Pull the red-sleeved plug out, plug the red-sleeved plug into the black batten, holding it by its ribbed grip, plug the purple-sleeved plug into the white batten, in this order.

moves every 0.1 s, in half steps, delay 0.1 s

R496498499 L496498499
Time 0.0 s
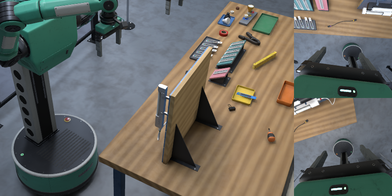C541 R475712571499600500442499419110e382671563 L548711665500600500442500418110e493686735

B501497499
B504488495
B507475489
B510464484
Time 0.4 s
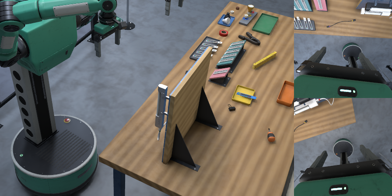C541 R473711568499600499441498419110e381672560 L547712661500600499441499419110e493686732

B513454481
B516447478
B517442475
R500498506 L500498506 B517440474
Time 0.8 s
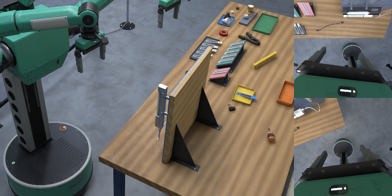C541 R457712538499600500436499423110e367672540 L537711627500600500436500423110e489685706

B517440474
B516444476
B514449478
B512457481
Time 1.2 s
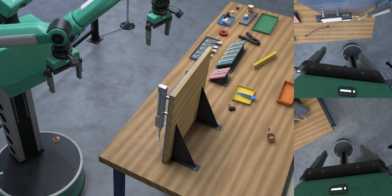C541 R438712507499600500431499428110e348671516 L524711589500600500431500428110e482686672

B510467485
B506479491
B503491496
hold
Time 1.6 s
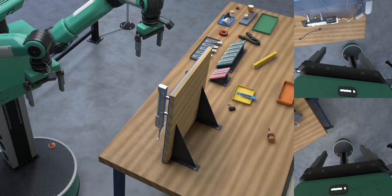C541 R426712491499600500428500431110e335671503 L516711570500600501428500431110e476686652

hold
hold
hold
hold
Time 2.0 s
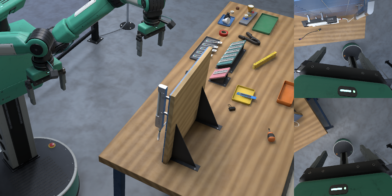C541 R428712493499600500428499431110e335671502 L517712572500600500428500431110e476686651

hold
hold
hold
hold
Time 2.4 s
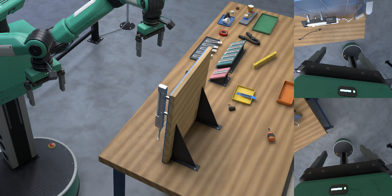C541 R427712492499600500428499431110e335672502 L517711571500600500428500431110e476686651

L496502502497498499500
L495510504494494496500
L499520512489490494500
L501530517482486495500
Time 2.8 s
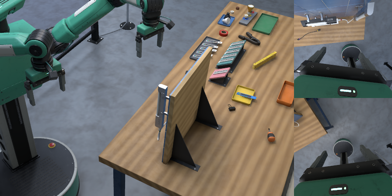C541 R427712492499600500428499431110e335672502 L517713572502600497430499429110e477686653

L501538522477480493500
L502544523474478492500
L502546523472478491500
L500548524472478491500
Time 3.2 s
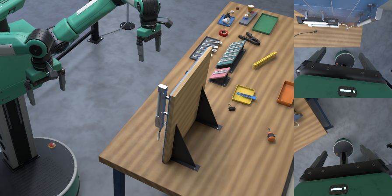C541 R427712493499600500428499431110e335672502 L518723577509598480441489420110e478692669

L500548524472478491500
L500548524473480492500
L500548524471480493500
L500546524470480491500
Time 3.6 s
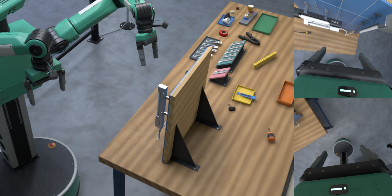C541 R427712493499600500428499431110e335672502 L519734582520590462454475415110e479705687

L500548524470480491500
L502548523471480493500
L501548522471482493500
L501548522471482493500
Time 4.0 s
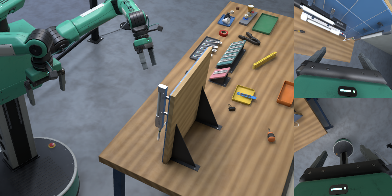C541 R427712493499600500428499431110e335672502 L519745587533578446465457417110e478723702

L503548521469482494500
L502548519468482492500
L502548514469484494500
L503546512469484494496e469590529
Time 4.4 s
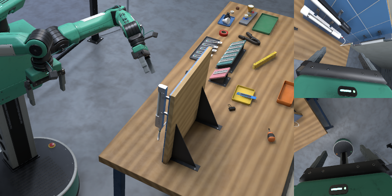C541 R427712493499600500428499431110e335672502 L520756592544562435473440425110e474747712

L504546509469482494500
L505546507469482494488
L507544501468482497500
L507542497468482497483
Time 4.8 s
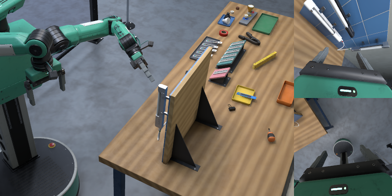C541 R427712493499600500428499431110e335671502 L522766593555543429480424438094e467766718

L509542491468482497500
L511538486471480498483
L514536476471478498500
L514534468471478498490
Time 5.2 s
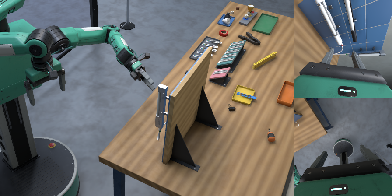C541 R427712493499600500428499431110e335671502 L525776591566526430486412455060e463780717

L513532461471478500500e489630422
L513530455472476501500e481638399
L514530448474474501500e471638380
L512528444474474501500e461626367
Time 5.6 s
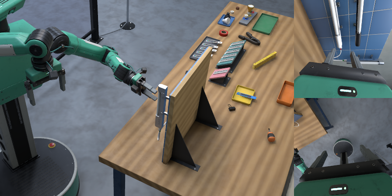C541 R427712493499600500428499431110e335672502 L529784582578511439493404473050e460808701

L511526441475474502500
L511524441475474502500
L509522446477476502500
L507518456481480502500
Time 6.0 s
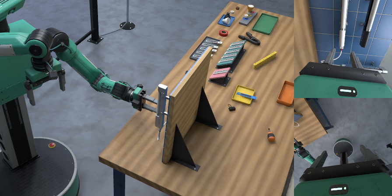C541 R427712492499600500428499431110e335672502 L532790568589502454498400492050e450832670

L504510470487486501500
L501506482494492501500
L499502492e496502482
L498500501498498501500e503498497
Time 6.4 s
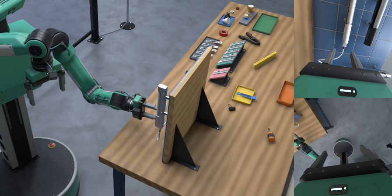C541 R427712492499600500428499431110e335672502 L533792562593500462500400499050e442840652

Le502500499
L498498501
hold
hold
L496496502
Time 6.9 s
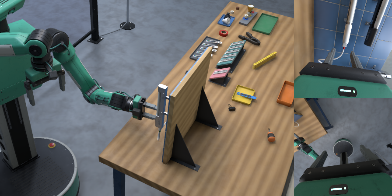C541 R427712492499600500428499431110e335672502 L533793562593500463500400500050e442840651

hold
L496496502
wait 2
L505498498500500500497
L515496495502502499486
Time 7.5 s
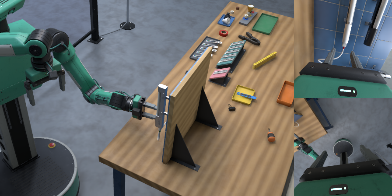C541 R427712492499600500428499431110e335672502 L533792562593500463500400500050e442840651

L527494492
L539492489
L541494488
L535494489499502498500e529484491
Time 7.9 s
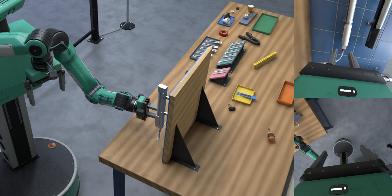C541 R427712493499600500428499431110e335672502 L539792560593500462500400499036e446838649

L526496490
L521496493
L513496494
L505496498
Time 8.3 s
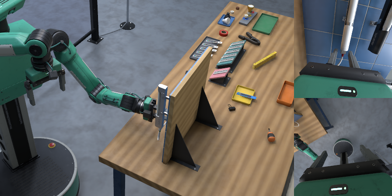C541 R427712493499600500428499431110e335672502 L546792558592499461499400500036e451835648

hold
hold
L498498501500500500464
hold
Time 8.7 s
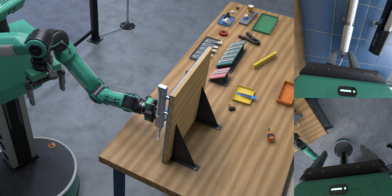C541 R427712493499600500428499431110e335672502 L547791558592499461499400500036e451835647

hold
hold
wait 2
L496498495
L491498489
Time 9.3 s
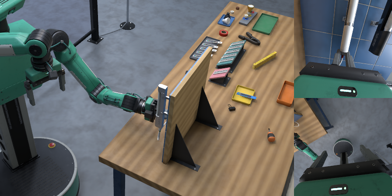C541 R427712492499600500428499431110e335672502 L547791558592499461499400499017e451835647

L486498478
L479496468
L475488463
L482476473e510492478
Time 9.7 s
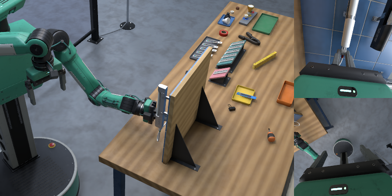C541 R427712493499600500428499431110e336672502 L545791553592500461499400499017e450836643

L490450487e525484482
L496428500e536476482
L499416507e541470484
L502416510e542468486
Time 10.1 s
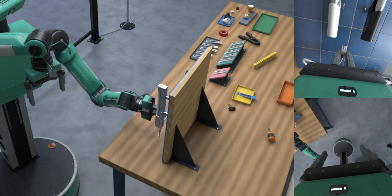C541 R427712492499600500428499431110e335672502 L543780551592500461499400500017e454833639

L506436513
L505462515
L504480514
L502494510
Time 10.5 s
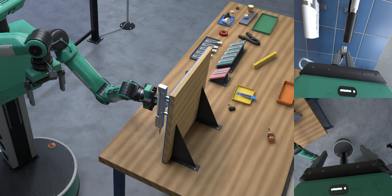C541 R427712492499600500428499431110e335672502 L545768554592499461499400499017e461827638

L500498504
hold
L498498501
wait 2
L501496508
L506496513
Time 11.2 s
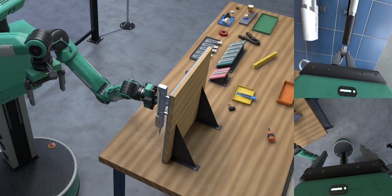C541 R427712492499600500428499431110e335672502 L546768554592499461499400500017e462827639

L506496513
L504496514
L503496512
L503498512
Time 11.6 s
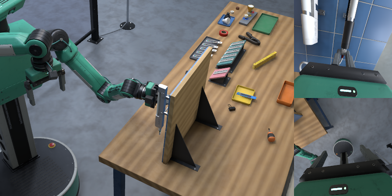C541 R427712492499600500428499431110e335671502 L547768557592499461499400500017e462827641

L502498510
Le503496503
hold
hold
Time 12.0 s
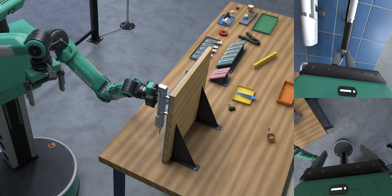C541 R427712492499600500428499431110e335671502 L547768557592499460499400499017e463826642

L506496515500496500500
L510496522500494500500
L510496522
L510496522
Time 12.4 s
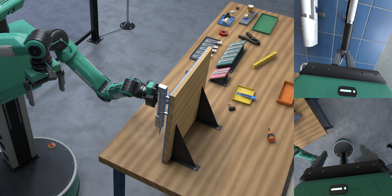C541 R427712492499600500428499431110e335671502 L547768558592500461499400499017e463826643

L510496522
hold
L501496508499498498500
L497498499
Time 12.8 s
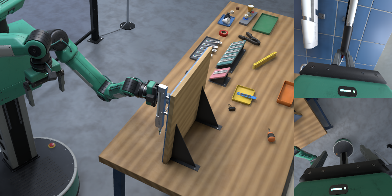C541 R427712492499600500428499431110e335671502 L548768559592500461499400499017e463826643

L497498499
L496498502500500500500
L496498502
hold
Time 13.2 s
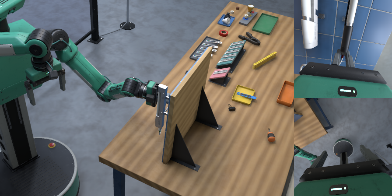C541 R427712493499600500428499431110e335671502 L548768559592499461499400500017e462827642

L496498502500498500519
hold
hold
L497496499
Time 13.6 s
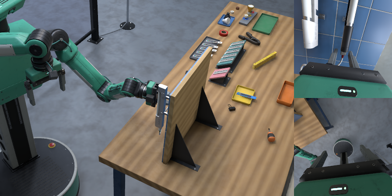C541 R427712493499600500428499431110e335671502 L548768559592499462499400499036e462827642

L496496500
L486498504e501500508
L474502511501500502500e497506512
L462506528502500505500e487512519
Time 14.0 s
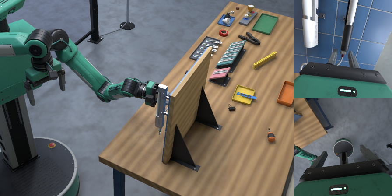C541 R427712492499600500428499431110e335671502 L547768559592499462499400499036e462827643

L454512544504498509500e483514530
L457518565507494516500e487508541
L468526582511492524500e493502549
L487532593513490529500e501494552
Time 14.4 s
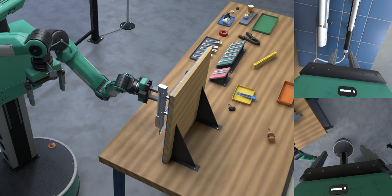C541 R427712492499600500428499431110e335672502 L538771568593508464507400496036e459829650

L504536599514490531500e510488552
L520536600515490533500e514482551
L531536600515490535500e518476547
L538536599515492535500e519474544
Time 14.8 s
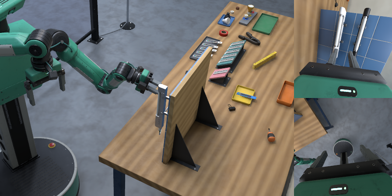C541 R427712493499600500428499431110e335672502 L539779589591532472530405488036e460827662

L541536598513492534500e520474539
L540534596513492534500e521470537
L540532596515492533500e522468534
L542532595515494533500e523466531
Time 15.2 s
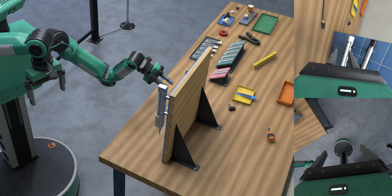C541 R427712493499600500428499431110e335672502 L548787611580557482554418481036e464822672

L545532592512494532500e525464526
L550530587512494532500e528460523
L552530587512496532510e530456519
L552528587509496531500e532454518
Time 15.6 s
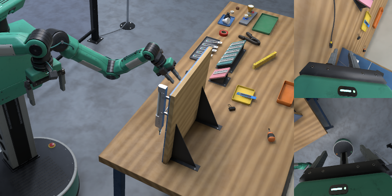C541 R427712493499600500428499431110e335672502 L559795631564576492573436477036e469814679

L550528587509496531500
L549528590511496530500
L545528592510496528500
L540528594509496529500
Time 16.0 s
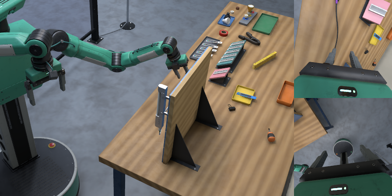C541 R427712493499600500428499431110e335672502 L571802651544590500587458475046e476803682

L535528594509498529500
L530528596509498529500
L523528597508496527500
L514526590507498525500
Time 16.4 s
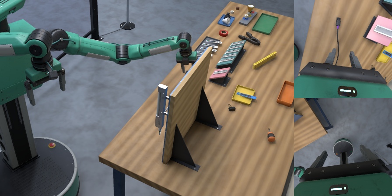C541 R427712493499600500428499431110e335672502 L579810672521598506595481475046e482790684

L507520576507498521500
L503512556506498513500
L499506533503500507500
L498500514
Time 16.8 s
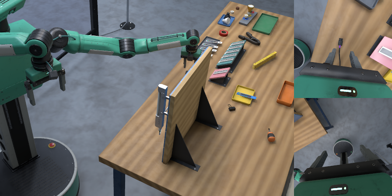C541 R427712493499600500428499431110e335672502 L582815689505599510597498476046e488779682

hold
hold
hold
hold
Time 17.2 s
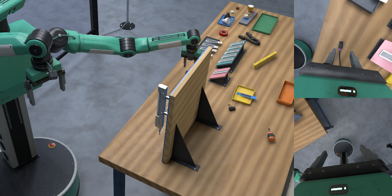C541 R427712493499600500428499431110e335672502 L582815691503599511597499476046e489778682

hold
L495496498
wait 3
L494508501500500500497
L490520502500498500500
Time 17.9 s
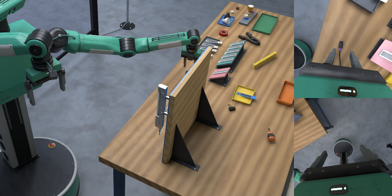C541 R427712493499600500428499431110e335672502 L582815691503599511597499476046e488778682

L488534503500498500493
L486544504
L488542503
L493534503
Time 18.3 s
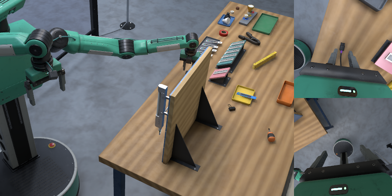C541 R427712493499600500428499431110e335672502 L580823691503599511597499477036e486782683

L496520502
L496510500
L496502500
L496500500501498502500
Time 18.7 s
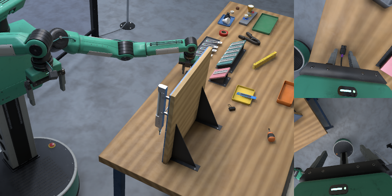C541 R427712493499600500428499431110e335672502 L580829692503599511597499477036e485785683

hold
L496500500500500500464
hold
hold
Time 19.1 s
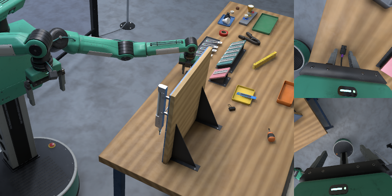C541 R427712493499600500428499431110e335672502 L580829692503599511597500478035e486784683

hold
L496498500
L496486500
L496470500
L496446502
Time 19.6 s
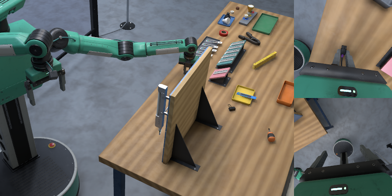C541 R427712493499600500428499431110e335672502 L580828692502599511597500477017e486784683

L496432500
L496440500
L496460500
L496480500
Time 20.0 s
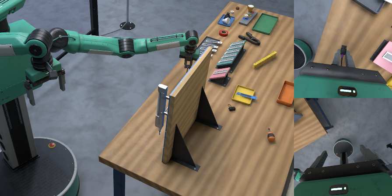C541 R427712493499600500428499431110e335672502 L580816692503599511597500477017e487780684

hold
L498496501
hold
L496496500
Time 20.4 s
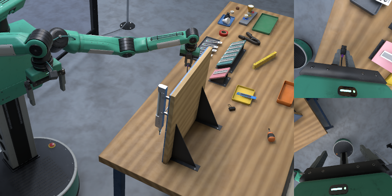C541 R427712493499600500428499431110e335672502 L580814692502599511597500477017e487779683

hold
hold
L499488492500500496500
L500478480498502490500e497504508
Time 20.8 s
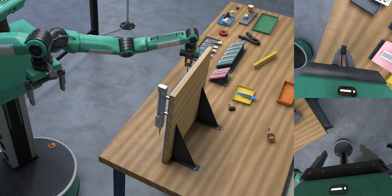C541 R427712493499600500428499431110e335672502 L580814692503599511597500477017e487779684

L502464464495502485500
L503448448495502478500
L500436432493502470500
L499428424490504467500
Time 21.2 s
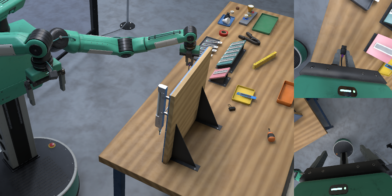C541 R427712493499600500428499431110e335672502 L581807684514599509596488476017e485782686

L494426422490504467500
L488426420491504469500
L482428420491504469500
L478428420491502469500
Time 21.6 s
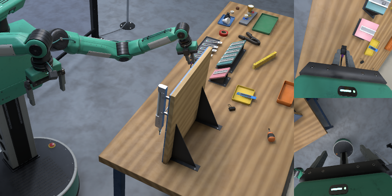C541 R427712493499600500428499431110e335672502 L580791667538592502590463475017e483789685

L471430421490502472500
L467430421490504472500
L463430422490504472500e498518481
L459434422490504472500
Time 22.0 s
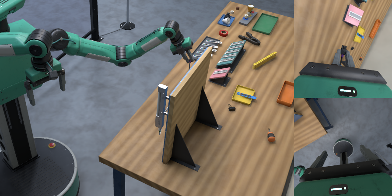C541 R427712493499600500428499431110e335672502 L575776649558581494578442477017e482794681

L453440423490504472500
L447448421490504472500
L446462417490504474500
L446474412490504474500e489532470
